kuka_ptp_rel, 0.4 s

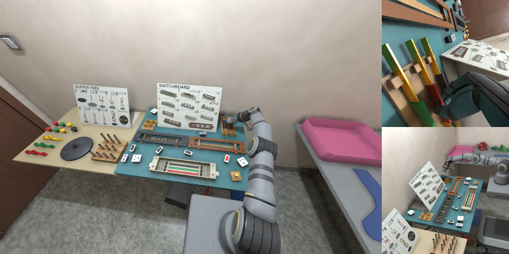R joints 15 76 10 34 37 64 -131, 677 -8 23, 44 3 -90, -6 100 0, 8, tips 13 29 105, 18 50 105, 3 50 105. Torso joints 518. Base. Head 8 48. Camera 18 170 688, 66 9 -74, 14 -99 0

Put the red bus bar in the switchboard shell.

PTP_REL {A1 -0.01, A2 0.06, A3 -0.01, A4 -0.10, A5 -0.01, A6 0.04, A7 0.03}
GRIP(0.0)
SET_thumb({thumb_x 0.1, thumb_y 2.8, thumb_z 0.1})
SET_index({index_x 0.0, index_y -4.7, index_z 0.2})
SET_middle({middle_x 0.0, middle_y -5.0, middle_z 0.1})
